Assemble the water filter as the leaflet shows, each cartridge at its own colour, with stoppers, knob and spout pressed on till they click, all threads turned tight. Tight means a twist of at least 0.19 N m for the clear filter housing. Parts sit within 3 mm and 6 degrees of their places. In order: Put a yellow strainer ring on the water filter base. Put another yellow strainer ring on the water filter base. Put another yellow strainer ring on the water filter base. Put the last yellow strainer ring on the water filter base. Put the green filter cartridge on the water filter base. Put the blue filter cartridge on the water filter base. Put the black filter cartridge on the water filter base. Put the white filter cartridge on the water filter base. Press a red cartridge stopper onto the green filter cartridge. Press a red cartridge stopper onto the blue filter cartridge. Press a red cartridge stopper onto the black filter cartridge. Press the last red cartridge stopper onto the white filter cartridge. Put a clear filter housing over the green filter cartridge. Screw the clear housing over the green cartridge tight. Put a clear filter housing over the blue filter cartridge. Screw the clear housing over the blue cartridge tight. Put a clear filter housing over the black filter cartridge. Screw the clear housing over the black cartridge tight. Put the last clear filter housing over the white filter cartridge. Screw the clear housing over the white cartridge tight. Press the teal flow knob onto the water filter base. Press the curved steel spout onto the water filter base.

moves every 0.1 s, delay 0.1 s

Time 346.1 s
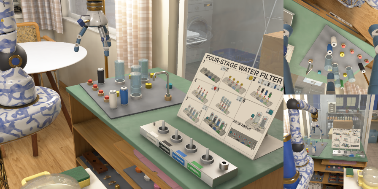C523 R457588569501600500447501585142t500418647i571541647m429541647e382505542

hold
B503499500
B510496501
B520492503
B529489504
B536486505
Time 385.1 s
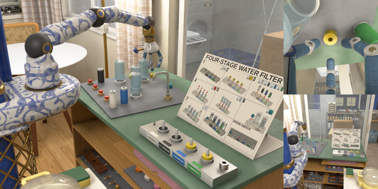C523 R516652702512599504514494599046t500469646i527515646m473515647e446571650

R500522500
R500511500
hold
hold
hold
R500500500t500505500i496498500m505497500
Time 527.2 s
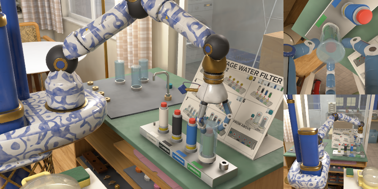C523 R552627479500600500576500565047t500468646i528516646m473516646e498542536

R500501500500556501500
R500501500500556501500
R500501500500556500500
R500501500500556500500e506513510
R500501500500556501500
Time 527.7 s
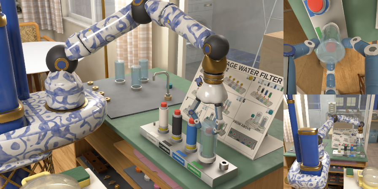C523 R552627479500600500595500467047t500468646i528515646m473516646e502547540

R500501500500556501500
R500501500500556500500e505512507
R500501500500556500500t501517495m516489494
R500501500500556501500
R500501500500556501500e505513506
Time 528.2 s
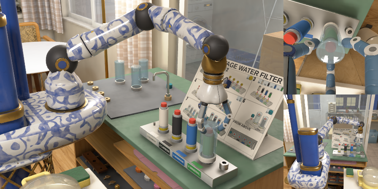C523 R552627479500600500531500405047t500468646i528515646m473515646e505554544

R500501500500556500500
R500501500500556500500
R500501500500556501500e504512504
R501501500500556501500
R500501500500556500500e504512503
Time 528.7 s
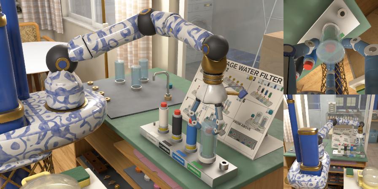C523 R552628479500600500427500432048t500468647i528516646m472515646e507559546

R500501500500556500500
R500501500500556501500
R500501500500552501500e503510502
R500501500500533500500
R500501500500512500500
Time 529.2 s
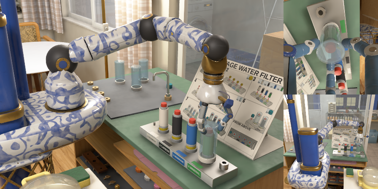C523 R552628479500600500402500517048t500468647i527516646m472516646e508565548

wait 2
Rt500508497i490493497m509494497
R500499499t500499500i499500500m501500500
Ri501500500m499500500
Rt500499500i501501500m499501500
Rt500498500i502501500m499501500
R500500500500496500500t500497500i502501500m498501500
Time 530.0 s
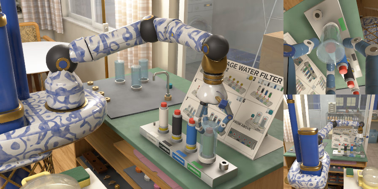C523 R552628479500600500407500536052t500467647i529517646m470517647e509565548

R500500500500477500500t500496500i504502500m496502500
R499500500500456500500i503501500e498493499
R499499500500445500500m499501500
R500499500500443500500e497491498
R500499500500443500500
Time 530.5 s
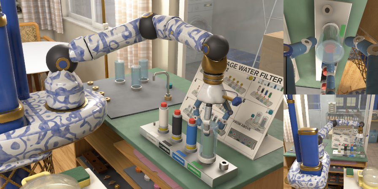C523 R552628479499600500404499473060t500462647i533519647m467519647e508562547

R500500500500443499500e497491498
R500499500500443499500
R500499500500443500500
R500499500500444500500e496490496
R500500500500444500500
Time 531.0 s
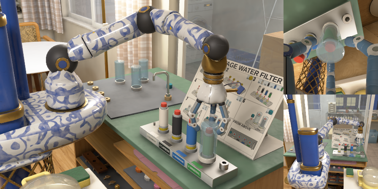C523 R552627479500600500475500403060t500462647i533519647m467519647e506556546

R500500501500443500500e496490495
R500499500500443500500
R500499500501443500500e495489494
R500499500501443500500
R499499500500443500500
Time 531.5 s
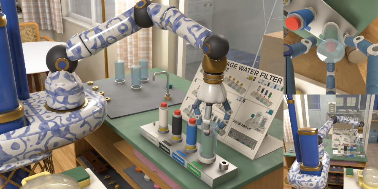C523 R552627479499600500572500430060t500462647i533519647m467519647e503551543

R500499500500443499500e494489494
R500499500500444500500
R500500500500444500500
R500499500500443500500e494489492
R499499500500443500500
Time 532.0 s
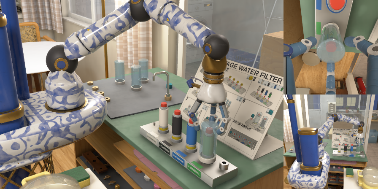C523 R552627479500600500599500517060t500462647i533519647m467519647e500545539

R500499500500443500500
R500500500501443500500e494492490
R500499500501444499500
R500499500500448499500
R499499500500466500500
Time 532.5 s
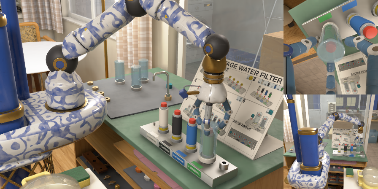C523 R552627479500600500535500594060t500462647i533519647m467519647e497540533

hold
R500500501500498500500
hold
hold
Rt500504500i498499500m502499500
R501501500t500506500i496498500m504498500
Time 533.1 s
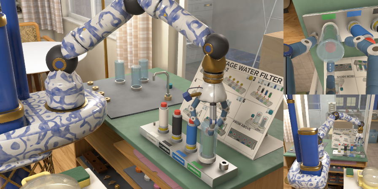C523 R552627479500600500505500600060t500462647i533519647m467519647e495538531

Rm504498500
Rt500506500i496498500m504498500
Rt500500499i496498500m504497500
Rt500502499i499500500m501500500
Rt500508498i493496498m508495498
R500500500500504500500t500515496i486492495m515492495
R500500500500524500500t500518494i480488492m520488492e503504508
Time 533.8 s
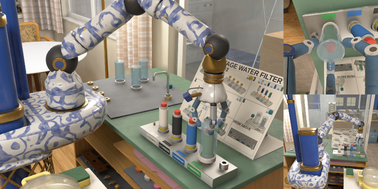C523 R552627479500600500505500600050t500467647i529517647m471517647e496538531

R499500501500545500500
R500500501500556500500i481489492m518487491
R500500500500558500500e507511512
R500500500500558500500
R500500500500558501500
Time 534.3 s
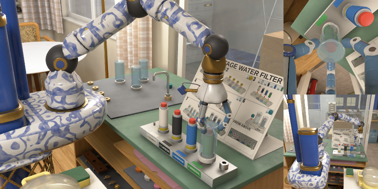C523 R552627479500600500573500568048t500469647i528516646m473516646e498542536

R500500500500558501500e507512510
R500500500500558500500
R500500500500558500500e506512510
R500500500500558500500
R500500500500559500500
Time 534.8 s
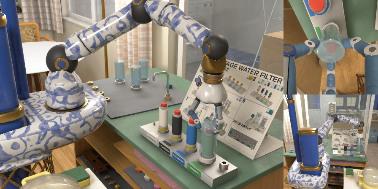C523 R552627479500600500595500469048t500469647i528516646m473516646e502548541

R500501500500559500500e506513507
R500501499500558500500
R500500499500558501500e506514506
R500501499500558501500
R500501500500558500500
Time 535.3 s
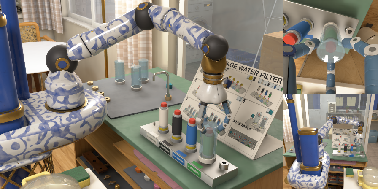C523 R552627480500600500518500402048t500468647i528516646m473516646e505554545

R500500500500558500500e504512505
R500501499500558500500
R500501499500558501500e504513504
R499501500500558500500
R500501500500558500500e503511504
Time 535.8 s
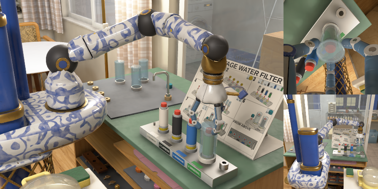C523 R552628479500600500423500437048t500468647i527516646m472516646e507560547

R500501500501554500500
R500501500501535501500
hold
R500501500500502500500
hold
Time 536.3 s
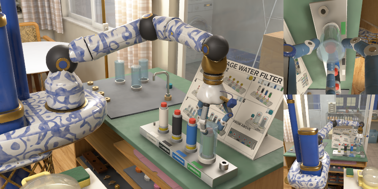C523 R552628479500600500400500505048t500468647i527516646m472516646e508563548

hold
Rt500513496i487491495m514491495
R500500499t500504499i495497499m505497499
Rt500499500i501500500m499500500
Rt500499500i501501500m499500500
Rt500498500i502501500m499501500
Rt500498500i502501500m499501500
Rt500496500i503502500m497502500
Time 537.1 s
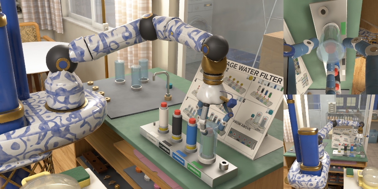C523 R552628479500600500400500505053t500466647i529517646m470517647e508563547

hold
Ri502501500
hold
Ri501500500
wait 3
R499500500500496500500
R499500500500476500500e500499500
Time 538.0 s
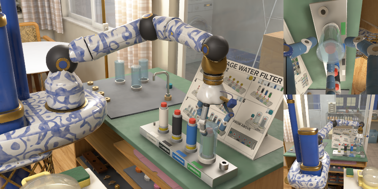C523 R552628479500600500400500505060t500462647i532519646m467519647e508563547

R500499500500455500500
R500500500500445500500
R500500500500443499500e497491498
R500499500500442499500
R500499500499442500500
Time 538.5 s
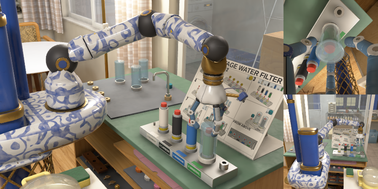C523 R552628479500600500431500428060t500462647i532519646m467519647e507560547

R500500500499442500500e496490497
R500500500500442500500
R500499500500442500500e496490495
R500499500500442499500
R499500501500442500500
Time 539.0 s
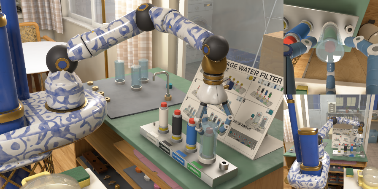C523 R552628479500600500531500405060t500462647i532519646m467519647e505554544

R500500500500443500500e495489494
R500499499500443500500
R500499500500442500500e495490493
R500499501500442500500
R500500500500442500500
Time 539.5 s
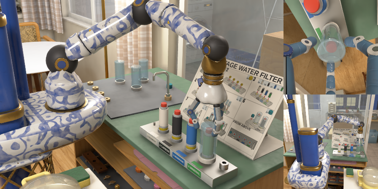C523 R552628479500600500598500481060t500462647i532519646m467519647e502548541

R500500500500442500500e494489492
R500499500500443499500
R500499500500443499500e494490491
R499499500500442500500
R500500500500442500500
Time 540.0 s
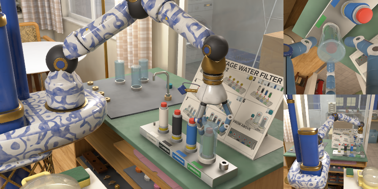C523 R552628479500600500565500576060t500462647i532519646m467519647e499542536

R500500501500446500500e494492491
R500499500500466500500
hold
R500500500500498500500
hold
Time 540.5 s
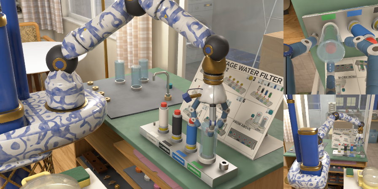C523 R552628479500600500508500600060t500462647i532519646m467519647e496539532

hold
R500499501500501499500t500504500i498499500m502499500
Rt500506500i496498500m504498500
R500499501
Ri496498500m504498500
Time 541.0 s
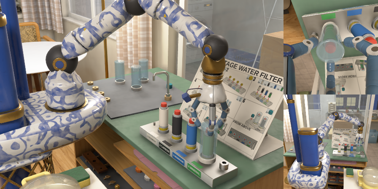C523 R552627479501600500508500600054t500466647i530518646m469518647e496538532

Rt500500499i496498500m504497500
Ri496498500m501499500
Rt500506499i497498499m504498499
R500500500500504500500t500513497i490494496m511494496
R500500500500523500500t500518495i483490493m519490493
R500500500500545500500t500517494i481489492m519488492
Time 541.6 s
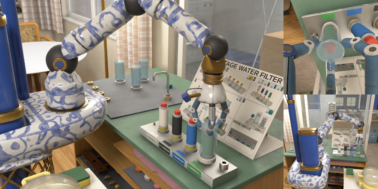C523 R552628479501600500514500599049t500468647i528516646m472517646e496538532

R500500500500556501500e507511512
R500500500501558501500i481490492
R500500500501558500500m518487492e507512512
R500500500500558500500
R500500500500558501500
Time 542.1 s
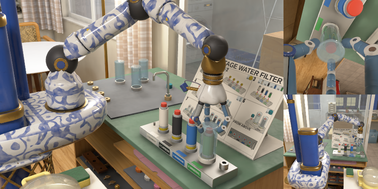C523 R552628479501600500592499540047t500468646i527516646m473517646e499543538

R500500500501558500500
R500500500501558500500e507512509
R500500500500558500500
R500500500500558501500
R500500500501558500500e506513506
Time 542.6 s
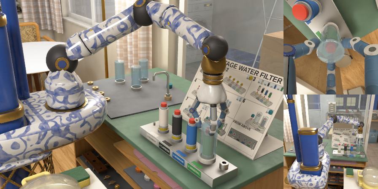C523 R552628480501600500585499448047t500468647i527515646m473517646e503549542

R500500500501559500500i481490492m517486492
R500500500500559500500
R500501500501558500500e505513505
R500500500501558500500
R500500500501558501500
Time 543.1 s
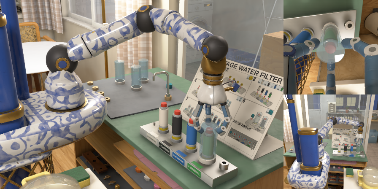C523 R552628479501600500484500401047t500468647i527516646m473517646e505556546

R499501500500558500500e505512504
R500501500500558500500
R500501500501558500500e503511504
R500501500501558500500
R500501501500554500500e503510503
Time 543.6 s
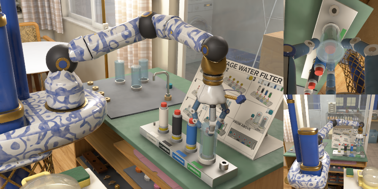C523 R552628479501600500406501467047t500468647i527516646m472516646e507561547

R500500501500534500500
R500500501500513500500
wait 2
R500500500t500512496i486493495m513489495
R500499499t500504499i495497499m505496499
Rt500499500i501500500m499500500
Rt500499500i501501500m499501500
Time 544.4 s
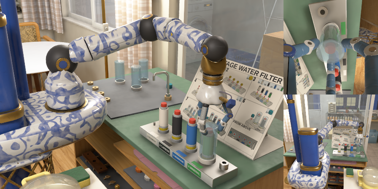C523 R552628479500600500400500507049t500467647i527516646m472517647e508564548

Rt500498500i502501500m499501500
R500500500500496500500t500498500i502501500m499501500
R499500500500476500500t500496500i503501500m497501500
R499500500500455500500t500497500e498493498
R500499500500445500500i502501500
R500499500499442499500e497491499
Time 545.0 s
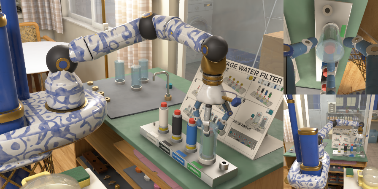C523 R552628479500600500403500474057t500463647i531518646m468519647e508562547

R500499500500442499500i501501500
R500499501500442500500
R500499500500442500500e497491496
R500499500499442499500
R500500500499442499500
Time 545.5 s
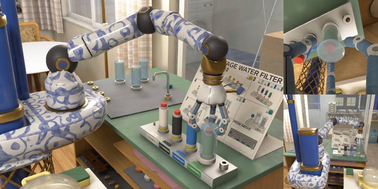C523 R552628479500600500476500403059t500462647i532519646m467519647e506557546

R500500500500442500500e495488494
R500499500500442500500
R500499500500442500500e495489494
R499499500499442500500
R500500500499442500500
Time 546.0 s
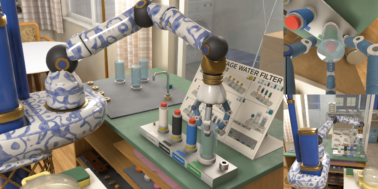C523 R552628479501600500566500425059t500462647i532519646m467519647e503550543

R500499501500442500500e495490492
R500499500500442500500
R500500500500442500500
R500499500500442499500e494489491
R500499500500443499500
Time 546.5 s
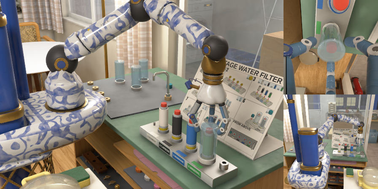C523 R552628479500600500595500532059t500462647i532519646m467519647e500544538

R500499501499442500500
R500499500499442500500e493491490
R499499500500446500500
R500499500500466499500
hold
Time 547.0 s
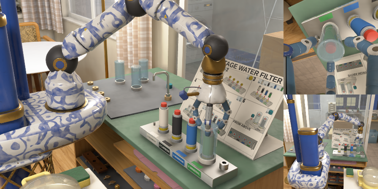C523 R552627479500600500519500598059t500462647i532519646m467519647e496539533

R500500501500498500500
hold
hold
Rt500503500i498499500m502499500
R500501500t500506500i496498500m504497500
hold
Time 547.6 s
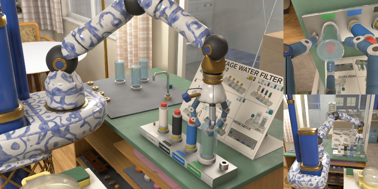C523 R552627479501600500508500600059t500463647i532519646m468519647e496538532

Rt500506500i496498500m504497500
Rt500501500i496498500m501500500
Ri496498500
Rt500506498i496497499m506497498
R500500500500504501500t500512496i489493496m513492495
R500500500500524501500t500518494i483490493m520488492
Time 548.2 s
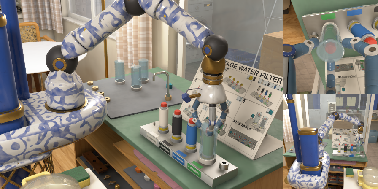C523 R552628479500600500509500600050t500467647i528516647m471517647e496538532

R500500500500545500500i481489492m520487492e507509511
R500500500500556500500t500517494i481490492
R500500500500558500500
R500500500500558501500e507511510
R500500500500558501500m518486492
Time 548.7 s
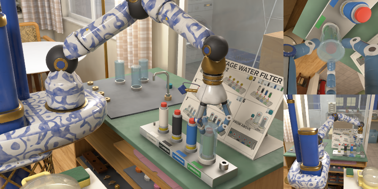C523 R552628479500600500582500558047t500469646i527516646m473517646e499542537

R500500500500558500500e507512510
R500500499500558500500
R500500499500558500500
R500500499500559500500e506512508
R500500499500559500500
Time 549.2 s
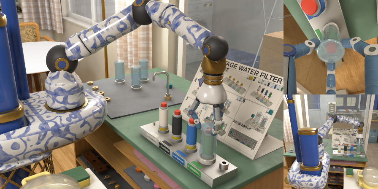C523 R552628480500600500590500456047t500469647i527515646m472517646e502548541

R500500499500558501500e506513506
R500500499501558500500
R500500499501558500500e505513505
R499500499500558500500
R499500499500558501500i481491492m517486492
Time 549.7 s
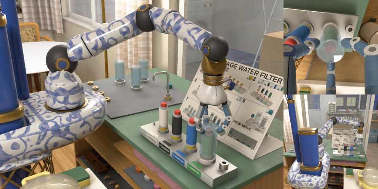C523 R552628480500600500505500400047t500468647i527515646m472517646e505555545

R499500499500558500500e505512504
R499501499500558500500
R499501500500558500500e505512503
R499500500501558500500
R500500500501558500500e503511502
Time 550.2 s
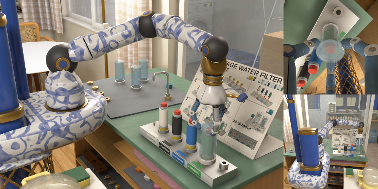C523 R552628479500600500415500448047t500468647i526515646m472516646e507561547

R500501500500555501500
R500501500500535501500i480493492m516484492
R500500499500514500500
R500500499i477497492m513480493
hold
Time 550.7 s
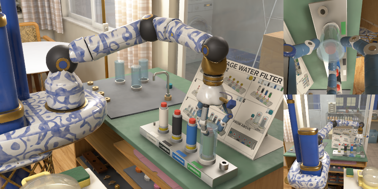C523 R552629480500600500400500507047t500469646i529512646m475520646e508564548

R500500499500500500500t500513496i484495495m512487495
R500500499500497500500t500504499i494499499m503494499
R499500499500494500500t500499500i501500500m500501500
R499500499500495500500t500499500m499501500
Rt500499500i502501500m499501500
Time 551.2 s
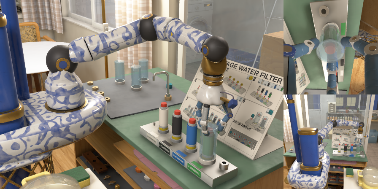C523 R552629479500600500400500500050t500467647i530513646m473520646e508564547

R500497500t500498500i502501500m499501500
R500493501500500500500t500494500i505503500m495502500
R498484506500494500500t500492499i505505500m493502500e497494506
R495477513500488500500t500495499i504506500m494500500
R491478524500484500500t500498500m496499500
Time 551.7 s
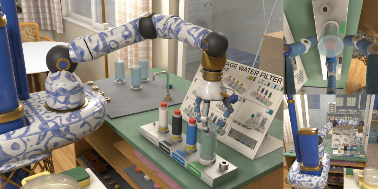C523 R552624481500600500400500494063t500460646i534516646m467522646e507562548

R488484533500482500500
R487490538500481500500m499499500e483487535
R486495540500481501500e482490535
R486498540500481501500e480490534
R486499540500481501500i500501501e479491533
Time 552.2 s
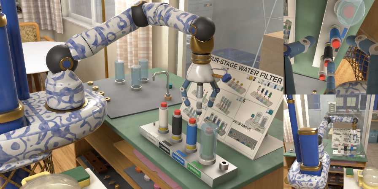C523 R545618499501600500408500461066t500459647i536520646m465521646e500554564

R485500541500481501500e477492532
R486501540500481501500e475492530
R486501540501481501500e475493527
R486500540501481501500e474493526
R486500540500481500500e472493525
